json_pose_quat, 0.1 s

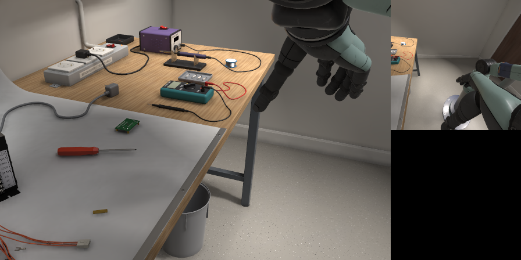R 131 384 266, 38 0 -92, 13 -99 5, 96, tips 15 -12 123, 21 106 124, 4 106 125, -13 107 122, -28 104 102. Camera -218 692 448, 80 -37 -48, -42 -91 2
{"arm": {"position": [0.131, 0.384, 0.266], "rotation": [0.013, 0.978, 0.071, 0.196], "gripper": 0.096, "thumb": [0.015, -0.012, 0.123], "index": [0.021, 0.106, 0.124], "middle": [0.004, 0.106, 0.125], "ring": [-0.013, 0.107, 0.122], "little": [-0.028, 0.104, 0.102]}}

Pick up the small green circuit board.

{"arm": {"middle": [0.004, 0.104, 0.125]}}
